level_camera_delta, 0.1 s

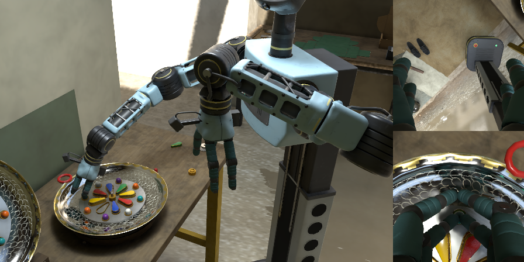R -388 822 1011, -44 90 -4, -9 0 100, 0, tips 18 -9 130, 19 7 130, -19 9 130, -19 -7 131. L 39 462 653, 0 100 0, -27 0 96, 112, tips 19 66 131, 19 -66 131, -19 -66 131, -19 66 131. Base. Camera 919, 0 50 87, 100 -1 0

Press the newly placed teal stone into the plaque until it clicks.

R512473517500485500534t500482501i500521501m500517501r500481500 L499500500500500500500 B500500500
